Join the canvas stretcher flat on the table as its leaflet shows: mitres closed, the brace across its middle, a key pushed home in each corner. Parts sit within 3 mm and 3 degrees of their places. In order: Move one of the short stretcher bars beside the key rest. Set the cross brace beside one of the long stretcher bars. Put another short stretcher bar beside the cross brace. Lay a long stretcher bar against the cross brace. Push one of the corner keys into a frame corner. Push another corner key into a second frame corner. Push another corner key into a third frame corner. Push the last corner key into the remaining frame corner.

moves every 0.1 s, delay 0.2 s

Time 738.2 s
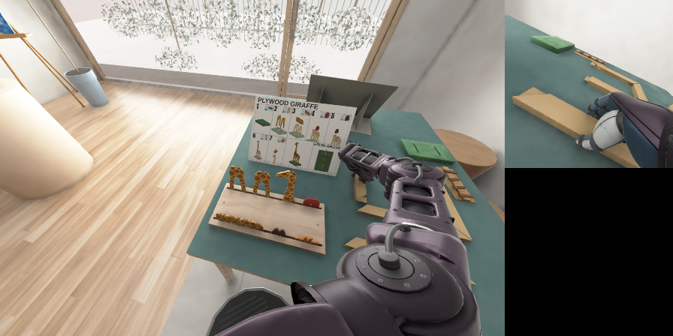C548 R615649367512595528594499466036t512523606i520571606m502572608r492534555l482533550e584577302 E476548

R498499497
R497500495501500500500
R496500493
R497500494
R498499494
R498499495
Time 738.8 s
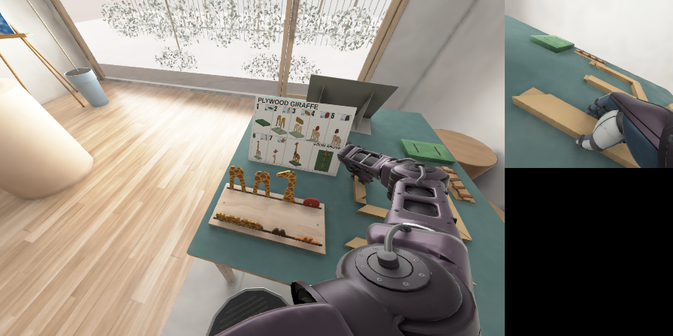C548 R615650366512595529594499466036t512523606i520571606m502572608r492534555l482533550e586577301 E476548

R498499496
hold
hold
hold
R498499495
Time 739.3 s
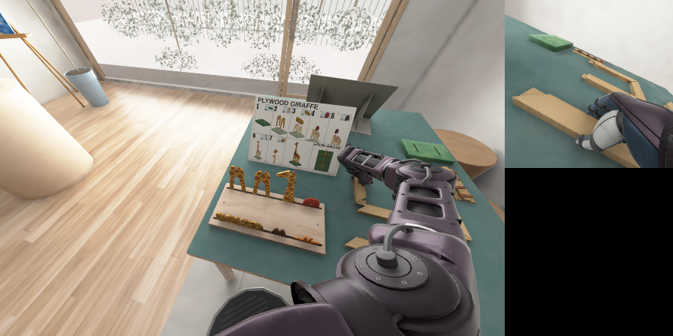C548 R614650364512595529594499466036t512523606i520571606m502572608r492534555l482533550e587576300 E476548

R496499490
R495499486
R495499486
R496499486
R495499487
hold
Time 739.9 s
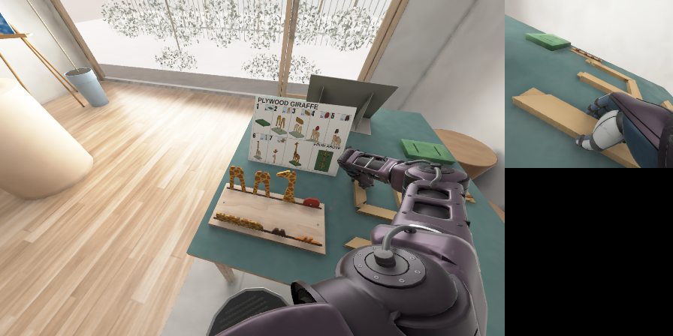C548 R613650360512595529594499466036t512523606i520571606m502572608r492534555l482533550e590574297 E476548

R498499496
hold
hold
hold
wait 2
R499499501
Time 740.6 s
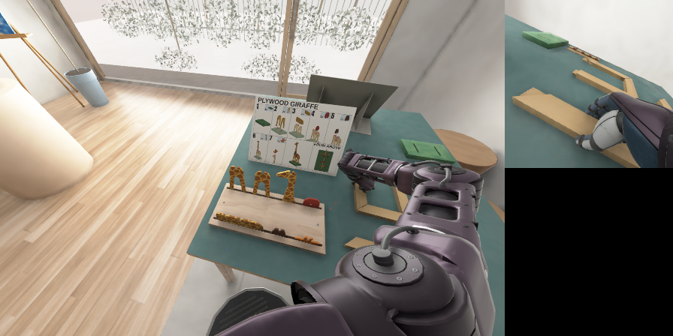C548 R612650357512595529594499466036t512523606i520571606m502572608r492534555l482533550e592572295 E476548

hold
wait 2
R499499498500499500500
R498499496
hold
hold
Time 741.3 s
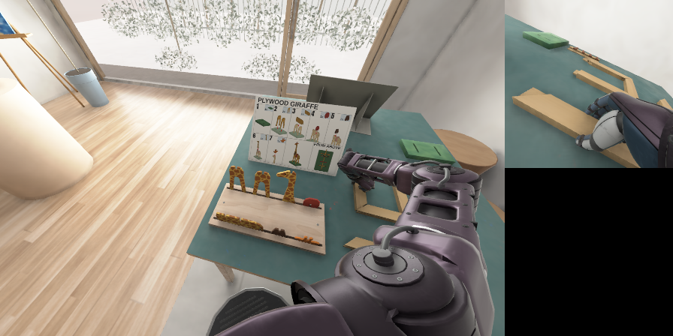C548 R612650357511595529594499466036t512523606i520571606m502572608r492534555l482533550e592572295 E476548

hold
Rt499494500i500504500m500506500
Rt499491500i500506500m500507500
Rt499490500i500507499m500507500
Rt499492499i500507499m500505499
Ri499504500m501503499
